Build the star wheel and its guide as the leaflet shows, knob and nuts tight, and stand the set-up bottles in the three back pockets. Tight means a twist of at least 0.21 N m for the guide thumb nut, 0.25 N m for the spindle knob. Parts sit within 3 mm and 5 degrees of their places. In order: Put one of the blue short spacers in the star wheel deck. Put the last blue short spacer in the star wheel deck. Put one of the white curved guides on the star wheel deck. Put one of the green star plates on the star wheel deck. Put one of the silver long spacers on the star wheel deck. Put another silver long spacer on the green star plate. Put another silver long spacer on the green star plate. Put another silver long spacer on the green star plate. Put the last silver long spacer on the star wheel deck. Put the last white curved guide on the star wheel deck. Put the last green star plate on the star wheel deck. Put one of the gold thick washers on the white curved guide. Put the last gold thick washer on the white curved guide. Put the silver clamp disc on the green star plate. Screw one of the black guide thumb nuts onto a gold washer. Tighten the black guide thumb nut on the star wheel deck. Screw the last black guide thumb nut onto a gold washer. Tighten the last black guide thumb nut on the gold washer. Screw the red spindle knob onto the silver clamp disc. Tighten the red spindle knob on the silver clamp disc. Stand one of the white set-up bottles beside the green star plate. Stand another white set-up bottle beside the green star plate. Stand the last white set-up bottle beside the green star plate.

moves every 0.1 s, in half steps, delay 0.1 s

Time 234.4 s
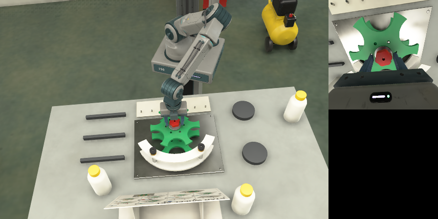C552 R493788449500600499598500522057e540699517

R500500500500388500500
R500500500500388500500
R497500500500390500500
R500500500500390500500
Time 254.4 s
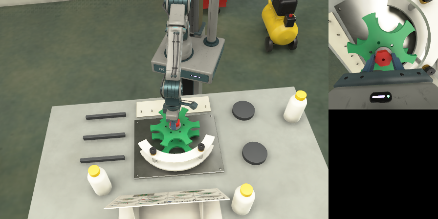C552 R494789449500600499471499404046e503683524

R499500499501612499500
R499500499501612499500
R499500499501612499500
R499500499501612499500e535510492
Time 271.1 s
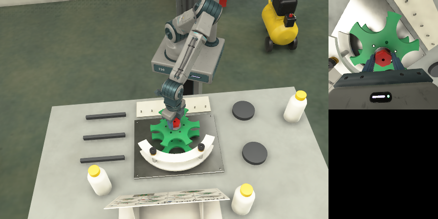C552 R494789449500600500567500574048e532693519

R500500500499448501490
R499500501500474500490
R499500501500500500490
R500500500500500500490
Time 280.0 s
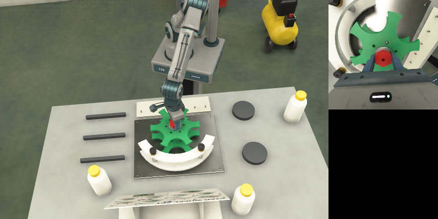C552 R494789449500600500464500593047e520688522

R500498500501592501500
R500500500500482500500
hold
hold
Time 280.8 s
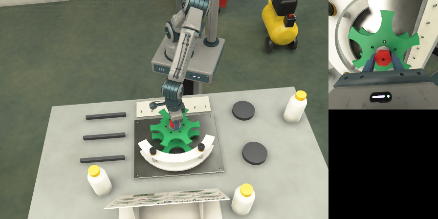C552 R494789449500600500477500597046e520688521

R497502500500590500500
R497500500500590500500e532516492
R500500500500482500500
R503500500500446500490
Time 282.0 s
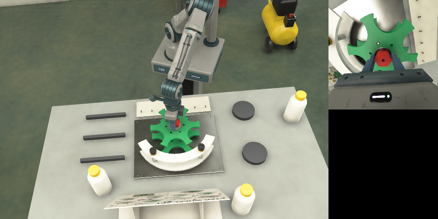C552 R493789449500600499532500595047e525690521

hold
hold
hold
R500500500500504500500
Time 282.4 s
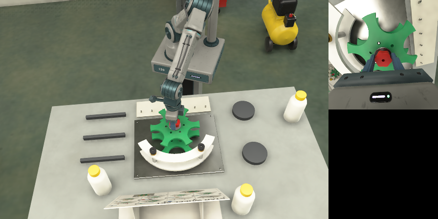C552 R493789449500600500519500598046e523689521

R503500500500534500500
R504500499500572500500
R500500500500494500500
hold
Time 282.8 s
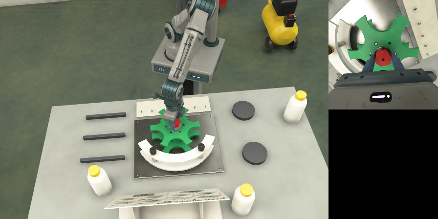C552 R494789449500600500542500591047e526690521

hold
hold
hold
R497500500501512501500
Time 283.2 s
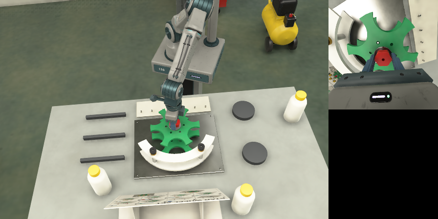C552 R494789449500600499525501597047e524689521

R497500500501534501500
R499500501501572501500
R500500500500598500500
R501500499500584500500
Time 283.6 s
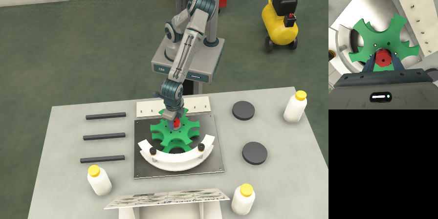C552 R493789449500600500563500578048e528691520

R497500500500480500500
hold
R499500501500472500500
R500500500500496500490
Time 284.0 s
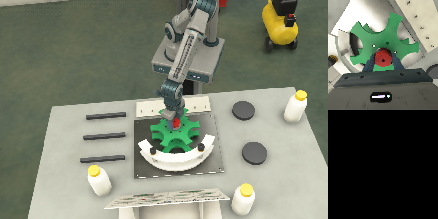C552 R493789449500600500557500582046e526690520

R500500500500496500490
R500500500500500500490
R501500499500516500500
R503500497500538500500
R501500499500576500500
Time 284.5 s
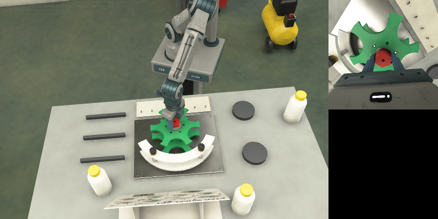C552 R493789449500600500562500579047e528691520

R499500501500492500500
hold
hold
hold
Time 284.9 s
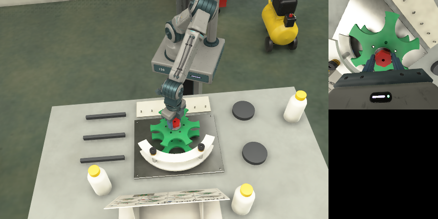C552 R493789449500600499564501577046e527691521

hold
R501500499501512499500
R501500499501534499500
R501500499501572499500
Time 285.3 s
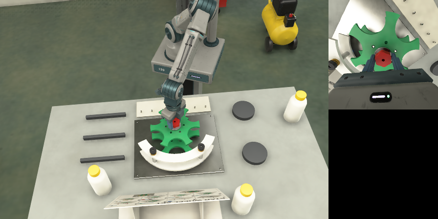C552 R494789449500600500567500574046e528691520

R500500500500496500500
hold
hold
hold
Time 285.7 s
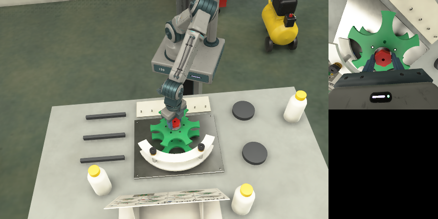C552 R494789449500600500571500571046e528691520

hold
R499500501500532500500
R499500501500570500500
R500500500500592500500
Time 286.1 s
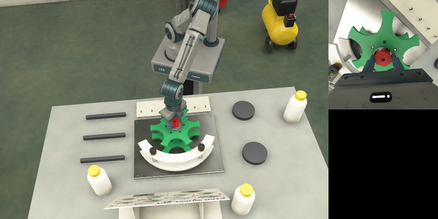C552 R494789449500600500575500566047e528691520

R500500500500492500500
hold
hold
hold
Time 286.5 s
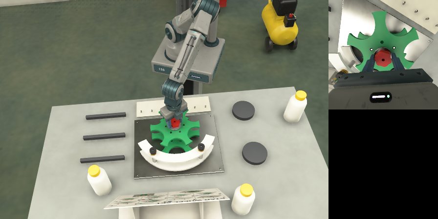C552 R494789449499600500583501556047e529692520

hold
R500500500501516499500
R501500499501536499500
R501500499501574499500
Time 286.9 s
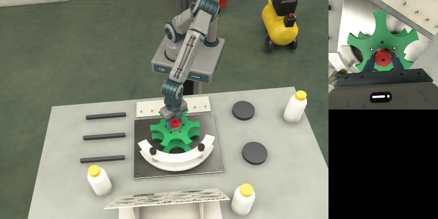C552 R494789449500600500586500552047e530692520

R499500501500486500500
hold
hold
hold
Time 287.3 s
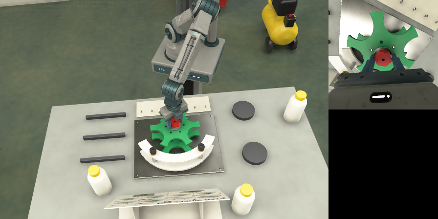C552 R494789449500600500586500552047e529692520

hold
R500500500500534500500
R500500500500572500500
R500500500500592500490
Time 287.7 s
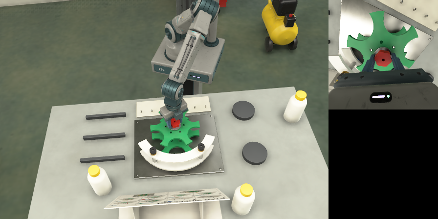C552 R494789449500600500589500545048e530692520

R501500499501588499490
R500500500500482500490
R500500500499446501490
R500500500500474500490
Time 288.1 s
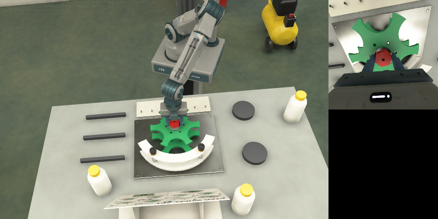C552 R494789449500600500599500511048e533694519

R500500500500498500490
R500500500500498500490
R500500500500498500511
hold
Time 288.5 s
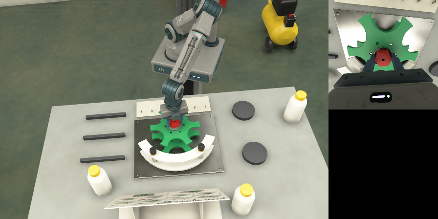C552 R494789449499600500598501522046e532693520

hold
hold
R497500500500496500500
R499500499500482500500
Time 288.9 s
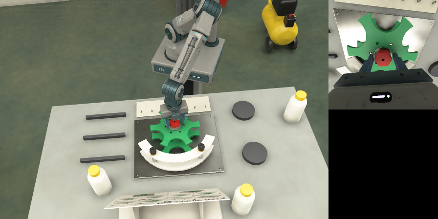C552 R494789449499600500597501524057e532693520

R499500499500462500500
R500500500499428499500
R501500501499400499500
R500498500500390500500
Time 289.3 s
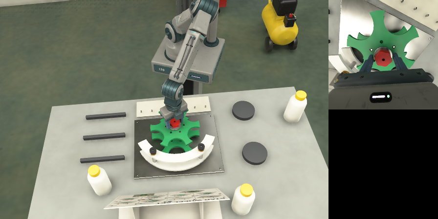C552 R494789449500600499574501567057e526690521

R500500500500388500500
R500500500500388500500e469488503
R499500501500388500500
R500498500500386500500
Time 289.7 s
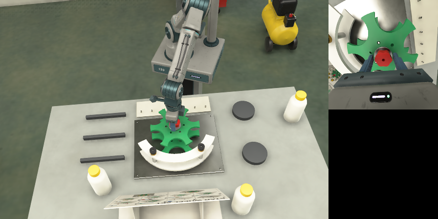C552 R494789449500600499511501599057e521688521

R500500500500386500500
R500500500500388500500
R500500500500398500500
R500500500500438500500
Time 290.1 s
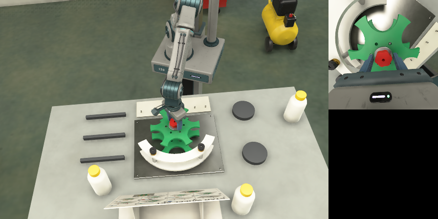C552 R494789449500600500434500575057e513686522

hold
R500500500500498500500
R499498501500500500460
R499500501500500500460
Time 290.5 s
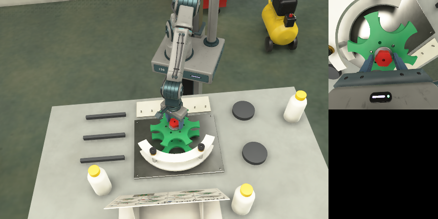C552 R494789449500600500421500562052e511685523

R500500500500502500460
R500500500500502500490
R500500500500510500490
R500500500500538500490
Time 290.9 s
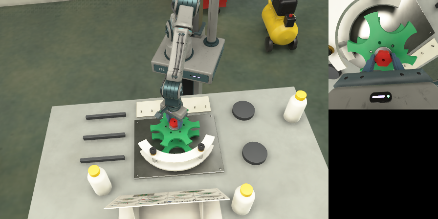C552 R494789449500600500423500563047e511685523

R500500500500564500500
R500500500500482500500
hold
hold
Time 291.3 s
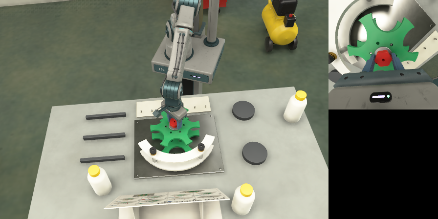C552 R494789449500600500424500565046e511685523

hold
hold
R500500500500532500500
R500500500500570500500
